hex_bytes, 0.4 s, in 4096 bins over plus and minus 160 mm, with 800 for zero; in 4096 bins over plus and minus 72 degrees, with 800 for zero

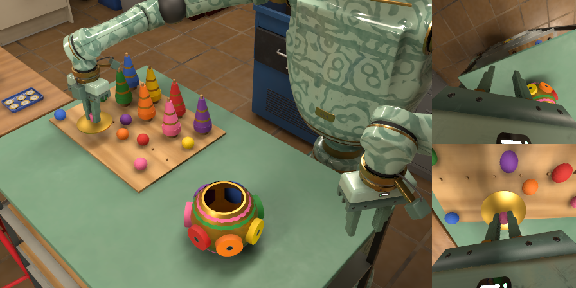R -351 763 1003, -5 100 -7, 83 0 -56, 16. L 253 644 517, -1 100 0, -98 -1 -18, 40. Base. Camera 1700, -1 65 76, 100 2 0

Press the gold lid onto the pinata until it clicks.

62AD1D6617C481266CFFF800800800800800800A3E800800800
